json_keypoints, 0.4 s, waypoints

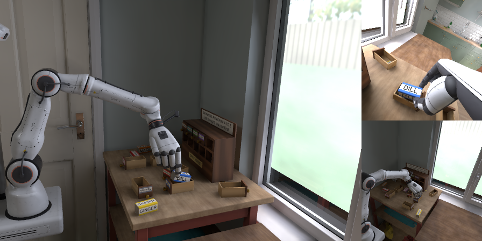R 632 -173 90, 20 -1 -98, -2 -100 1, 17, tips 21 39 176, 22 91 178, 9 64 89, -14 60 80, -31 59 72. Base. Camera 193 -1229 600, 39 89 -25, 92 -39 3
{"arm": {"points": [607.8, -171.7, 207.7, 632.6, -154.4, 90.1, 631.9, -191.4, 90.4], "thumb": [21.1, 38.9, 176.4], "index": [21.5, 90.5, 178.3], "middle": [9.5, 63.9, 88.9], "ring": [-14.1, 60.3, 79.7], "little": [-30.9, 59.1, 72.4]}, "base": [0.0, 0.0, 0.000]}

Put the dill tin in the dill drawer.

{"arm": {"points": [609.6, -171.6, 184.7, 634.6, -161.9, 67.2, 634.1, -183.7, 67.4], "thumb": [22.4, 53.9, 172.7], "index": [23.7, 76.0, 174.1], "middle": [9.4, 63.4, 89.3], "ring": [-14.3, 60.7, 79.3], "little": [-30.3, 58.9, 73.0]}, "base": [0.0, 0.1, 0.000]}
